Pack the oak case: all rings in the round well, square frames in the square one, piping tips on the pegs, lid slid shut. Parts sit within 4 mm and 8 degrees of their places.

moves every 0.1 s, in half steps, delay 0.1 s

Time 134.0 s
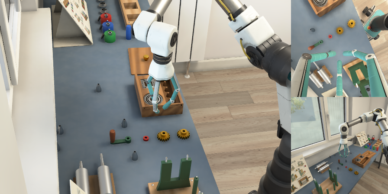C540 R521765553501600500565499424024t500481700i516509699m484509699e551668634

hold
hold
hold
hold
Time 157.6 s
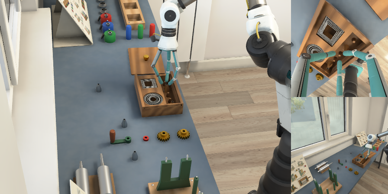C540 R530801632500596473595509531027t500480699i517510699m483510700e606690678

R454490355510510497500e386504484
R454494355512510497500e372516479
R455496354514512498500e364532476
R454496353514512498500
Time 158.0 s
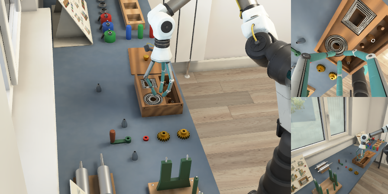C540 R523800609501598479596505526027t500480699i517510699m483510700e587691674

R455496354513514499500
R454498355513514499500
R456498359514514501500
R458498371513512499500
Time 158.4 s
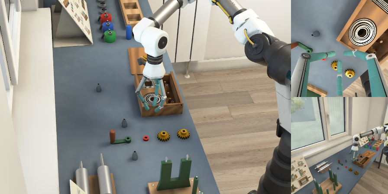C540 R516800587500599487598502520027t500480699i517510699m483510700e563709669

R461496380512512501500e380718417
R462496379512512501500e386698385
R460494367512512501500
R459498356514512501500e393620338
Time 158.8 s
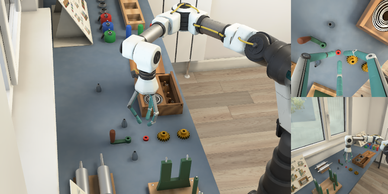C540 R509800567500600494599501513027t500480699i517510699m483510700e543743652

R457504355513510499500e405566342
R465516375510508503500e429526374
R472528403e453510409
R484526441
